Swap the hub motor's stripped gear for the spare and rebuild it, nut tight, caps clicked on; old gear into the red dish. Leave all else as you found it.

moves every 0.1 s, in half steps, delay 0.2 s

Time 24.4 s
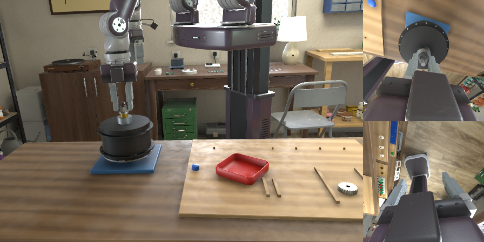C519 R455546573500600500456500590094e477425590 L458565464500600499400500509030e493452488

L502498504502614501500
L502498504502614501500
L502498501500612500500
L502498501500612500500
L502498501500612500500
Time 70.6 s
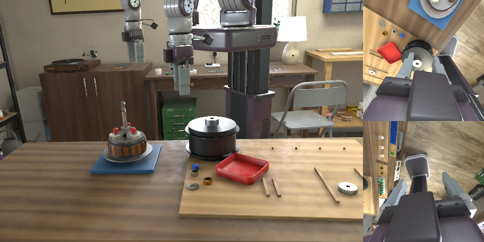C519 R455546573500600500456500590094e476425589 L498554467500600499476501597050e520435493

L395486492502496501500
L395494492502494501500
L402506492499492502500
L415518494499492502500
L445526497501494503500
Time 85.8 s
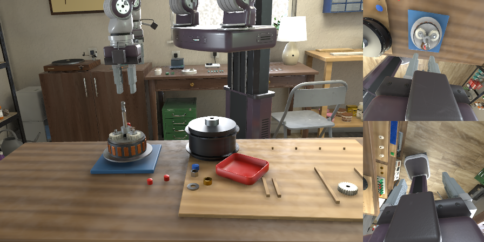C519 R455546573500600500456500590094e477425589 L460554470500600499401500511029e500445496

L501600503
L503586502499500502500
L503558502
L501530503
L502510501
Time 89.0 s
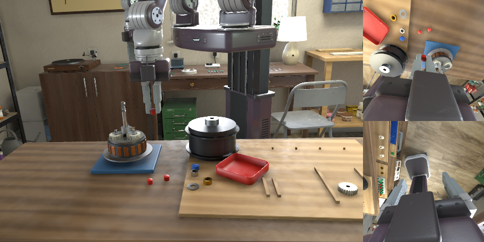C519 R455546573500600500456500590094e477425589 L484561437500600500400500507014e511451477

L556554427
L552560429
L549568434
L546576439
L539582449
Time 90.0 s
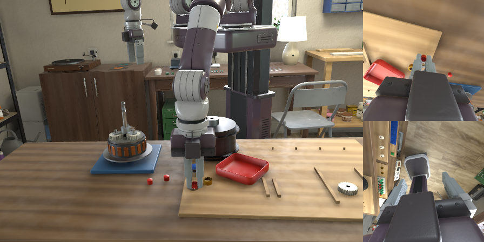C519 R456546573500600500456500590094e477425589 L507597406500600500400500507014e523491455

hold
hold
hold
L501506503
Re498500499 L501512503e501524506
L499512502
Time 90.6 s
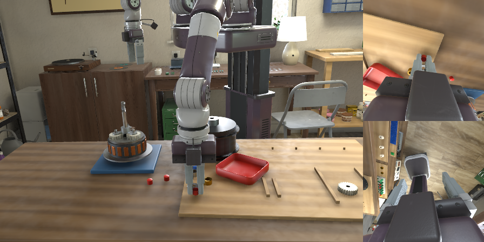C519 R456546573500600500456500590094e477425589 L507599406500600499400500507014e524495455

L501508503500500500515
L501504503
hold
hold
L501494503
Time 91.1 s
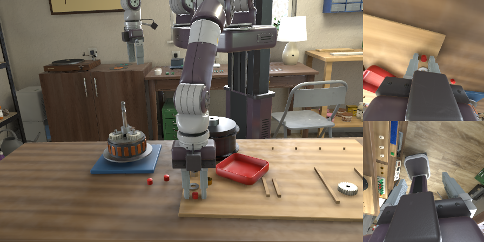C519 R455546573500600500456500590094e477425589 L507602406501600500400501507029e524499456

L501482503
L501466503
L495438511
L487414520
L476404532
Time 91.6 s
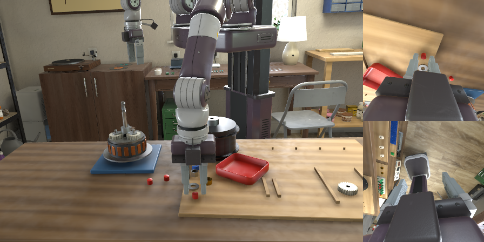C519 R455546573500600500456500590094e477425589 L507598407500600499400500507029e524495456

L467406545502500501512
L458410556
L453416563
L448424567501500498500
L445430572
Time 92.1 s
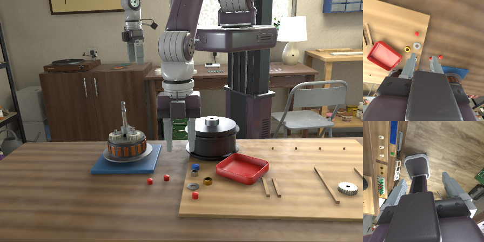C519 R455546573500600500456500590094e477425589 L498574417499600499400500507041e520470462

L443436575
L442440576
L438446579
L436454582
L434462584
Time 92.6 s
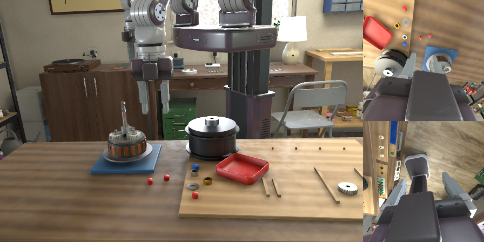C519 R455546573500600500456500590094e477425589 L483557435500600498400500506041e513453475

L433470585
L432484584
L436502582
L449528565
L464554546
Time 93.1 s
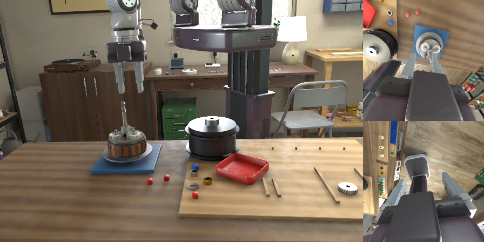C519 R455546573500600500456500590094e477425589 L465550457500600499400500507041e505445489

L482580524
L494598508
L501596503
L503582502
L503554502
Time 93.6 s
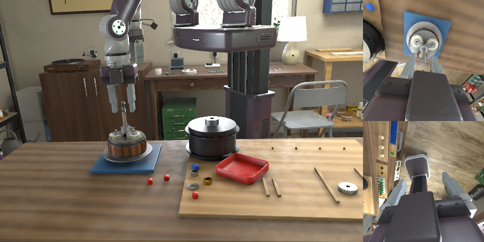C519 R455546573500600500456500590094e477425589 L458569465501600500400501507041e496457491

L502528501
L502510501
hold
hold
hold
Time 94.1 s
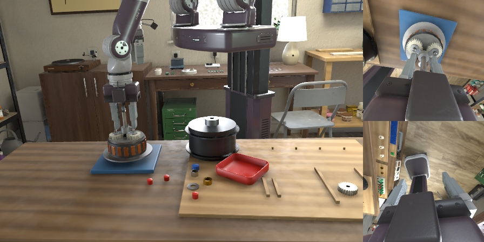C519 R455546573500600500456500590094e477425589 L458579465500600499400500507041e493466489

L502498501500500500460
hold
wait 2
L502490501
L502476501
L502452501
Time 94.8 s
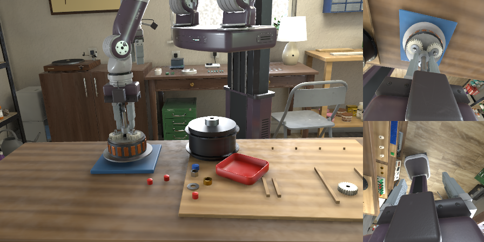C519 R455546573500600500456500590094e477425589 L458579465500600499400500507027e493466489

L502424501
L501404503
L501394503
L503402499501502498500
L506420494501506498500
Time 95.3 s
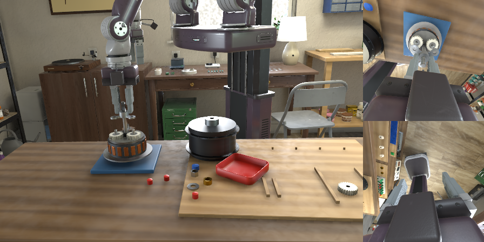C519 R455546573501600500456500590094e477425589 L458564465499600499400499507027e497455492

L522446481501514498500
L543470461501526498500
L560490446500532500500
L570504438500536500500
L572512435500538500500
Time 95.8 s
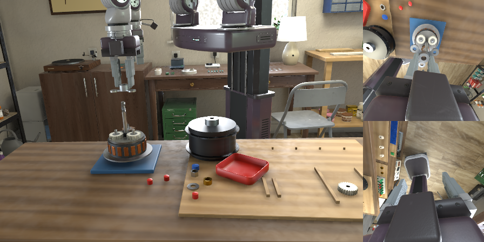C519 R455546573501600500456500590094e477425589 L462546461500600500402500518027e504443492

L571520437498538499500
L570526438498538499500
L570530438498538499500
L570532438497538501500
L567536439497538501500
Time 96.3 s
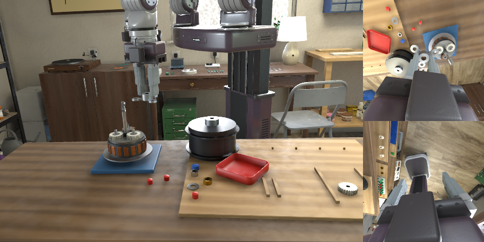C519 R455546573500600500456500590094e477425589 L481551444500600500413500550027e513445482

L566540441498538499500
L565542442498538499500
L564546444497538501500
L561550445497538501500
L560554446498538499500
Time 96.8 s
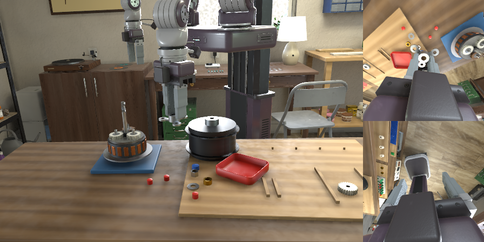C519 R456546573500600500456500590094e477425589 L499561427500600501436499577027e520453470

L558560450498538499500
L553566453497538501500
L547572459497538501500
L538576465497536501500
L529580474497536501500
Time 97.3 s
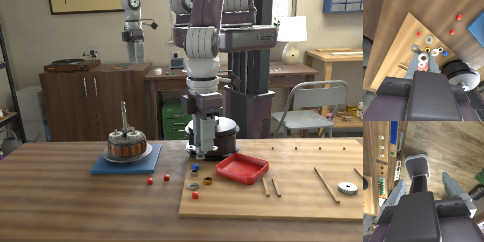C519 R456546573500600500456500590094e477425589 L514577413499600501467499594027e528469459

L520572484497530501500
L509554494497520501500
L503530499496510499500
L502510501
L501500503
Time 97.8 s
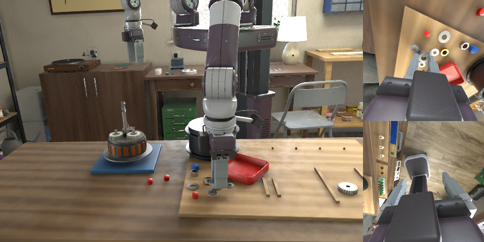C519 R456546573500600500456500590094e477425589 L521596407499600501494499600027e532488454

L501498503500500500500
hold
hold
L501504503
L501510503
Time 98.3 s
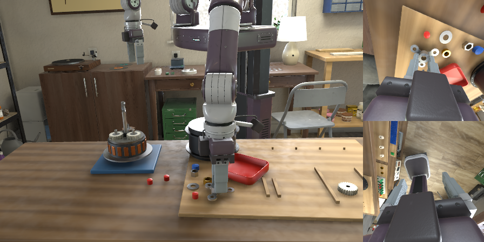C519 R456546573500600500456500590094e477425589 L521597406500600500496500600027e532490454

L501512503
L501510503500500500513
hold
hold
hold
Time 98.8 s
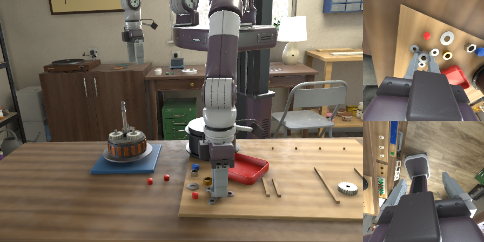C519 R455546573500600500456500590094e477425589 L521600407500600500496500600040e532493454

L501494503
L501482503500504500500
L499466504500508500500
L492442512499518502500
L482422524500528500509
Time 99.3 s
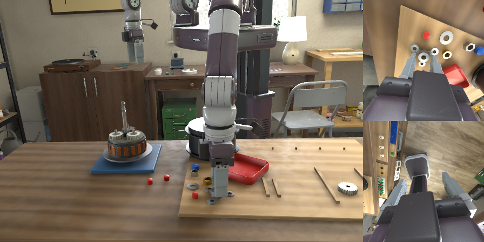C519 R455546573500600500456500590094e477425589 L521598407500600500498500600040e532491454

L468414537500536500500
L459418547500538500500
L452426554503538499500
L448432559503538499500
L443438563503538499500
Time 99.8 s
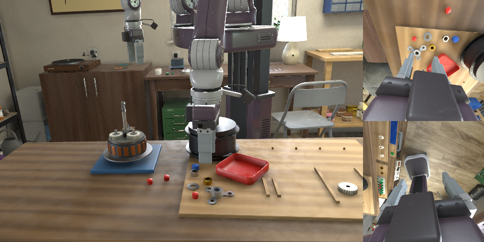C519 R455546573500600500456500590094e477425589 L513579414499600499526501597049e528471458

L441444567502538501500
L440448568502540501500
L439452570503540499500
L436456570503538499500
L435460572502538501500
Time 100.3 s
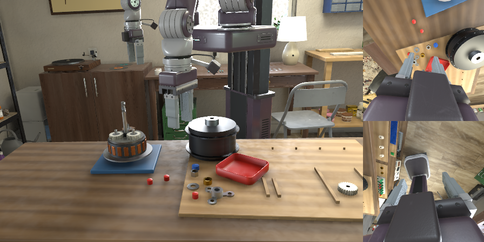C519 R455546573500600500456500590094e477425589 L498564431500600499558501582049e520455470

L434464574502538501500
L434468574502538501500
L433472575503538499500
L433476575503538499500
L432482577502540501500
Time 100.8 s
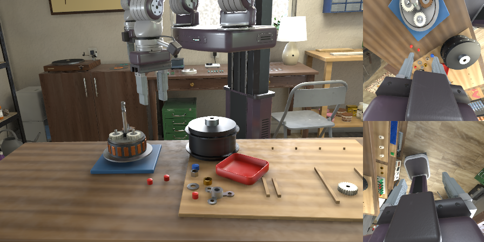C519 R455546573500600500456500590094e477425589 L480555449500600499582501557049e512446483

L433490575502538501500
L435504572502538501500
L441520564502534501500
L461542544502526501500
L482564524502518501500
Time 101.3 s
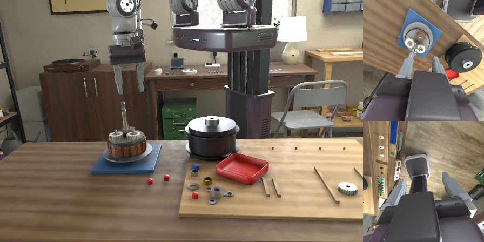C519 R455546573500600500456500590094e477425589 L462553468500600500597500525049e503444494

L493586510
L499600504
L502598501
L502582501
L502554501
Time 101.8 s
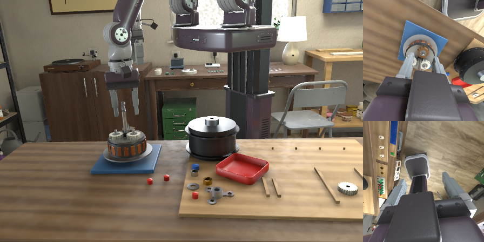C519 R455546573500600500456500590094e477425589 L458574473501600501599499515049e493458494

L503528502
L503510502
hold
hold
hold
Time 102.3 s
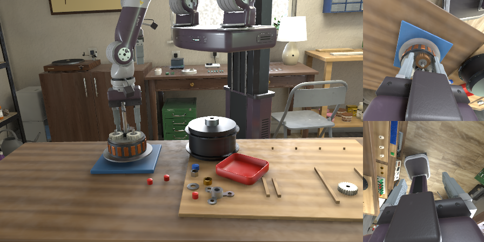C519 R455546573500600500456500590094e477425589 L458584473500600501599500515049e490468492

L500498500500502500460
L500498500500502500460
L502498501499500502460
hold
L502490501
L501476503
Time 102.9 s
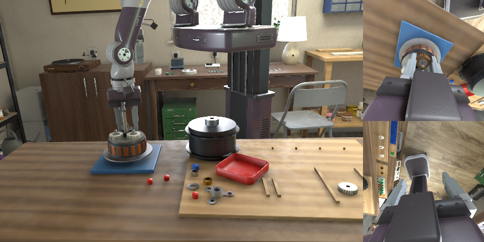C519 R455546573500600500456500590094e477425589 L458584473500600501599500514037e491468492

L501450503
L502422501
L502402501
L502390501501500498500
L502396501
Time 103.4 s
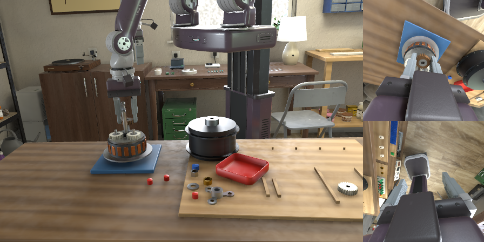C519 R455546573501600500456500590094e477425589 L458574473499600500599501514037e493460493

L504414501
L521438490501498498500
L549460477501494498500
L574478465501492498500
L594494457501492498500
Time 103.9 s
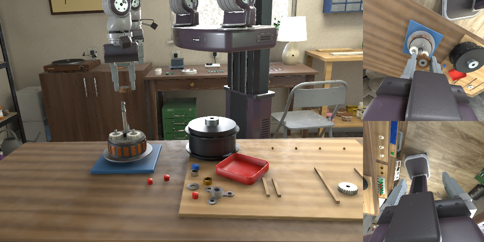C519 R455546573501600500456500590094e477425589 L460551472499600500599501515037e501443497

L602508452500492500500
L602518452498492499500
L600522454498492499500
L599528456499492497500
L598532455499490497500
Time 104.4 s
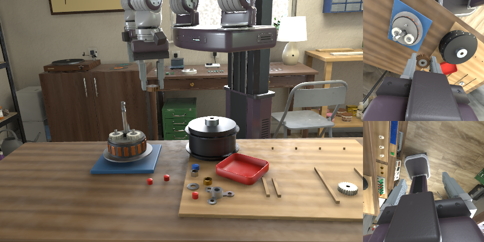C519 R456546573500600500456500590094e477425589 L483550460499600501598501522037e514438491

L598536455498490499500
L598538455498492499500
L597544456498492499500
L593548458498492499500
L590554459497492498500
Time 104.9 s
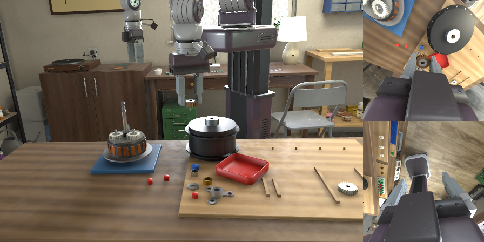C519 R455546573500600500456500590094e477425589 L509559448499600501596501530037e525442480

L584562460497490498500
L579568464498490499500
L570576470498492499500
L557582476498492499500
L537574484497494498500
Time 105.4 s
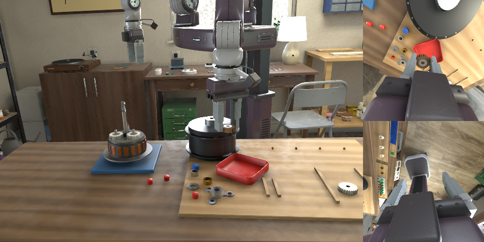C519 R455546573500600500456500590094e477425589 L531575437499600501593500537037e538455467

L519556493497496498500
L507532500
Re498500499 Le503518507
L501500503500498500500
hold
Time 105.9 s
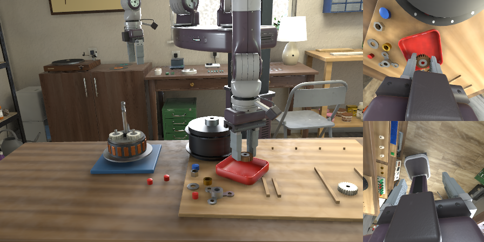C519 R456546573500600500456500590094e477425589 L540592433500600501591500541037e543470460

hold
L499510504
L498524506
L498536503
L499538502
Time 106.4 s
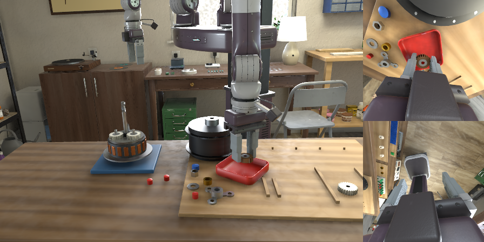C519 R456546573500600500456500590094e476425589 L540593433500600501591500542037e543472461

L501528503
L501514503497500501513
L502504504
L501500503
hold
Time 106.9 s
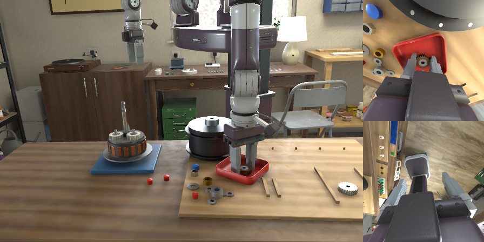C519 R456546573500600500456500590094e476425589 L540601433500600501591500542039e542479460

L500496500
L501484503
L501470503
L502452504
L507438500500496500500
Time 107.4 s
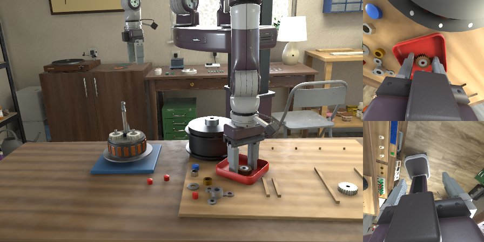C519 R456546573500600500456500590094e476425589 L540600433500600500591500542050e542479460

L528438490502492501500
L552448477502486501500
L574462465502482501500
L585474458501480498500
L592486456501480498500
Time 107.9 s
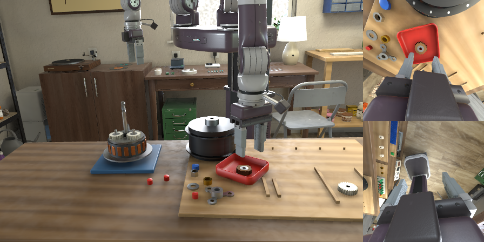C519 R455546573501600500456500590094e476425589 L545587431499600500588501547050e547467462

L594494457500480500500
L595500455498480499500
L595506455499480497500
L594514457499480497500
L591522457498482499500
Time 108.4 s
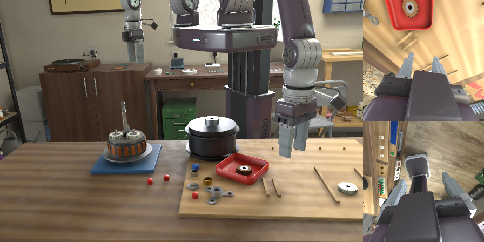C519 R456546573500600500456500590094e476425589 L569583419499600500578501563050e562470459

L582534461498482499500
L567542468498482499500
L542540480498488499500
L520532492498492499500
L506518499
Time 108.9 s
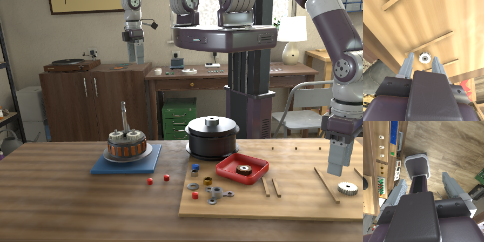C519 R456546573500600500456500590094e476425589 L591591408499600501566500575050e575486456

hold
hold
hold
hold
hold
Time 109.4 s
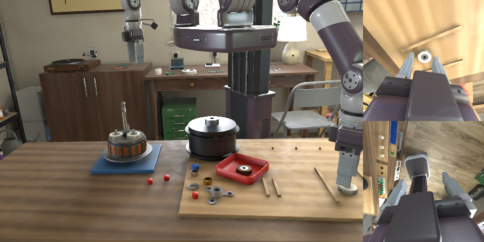C519 R456546573500600500456500590094e476425589 L594595406499600500563500577050e576492456

L499498502
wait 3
L501514506
L503530509
L503532509
L502524504
L500512500
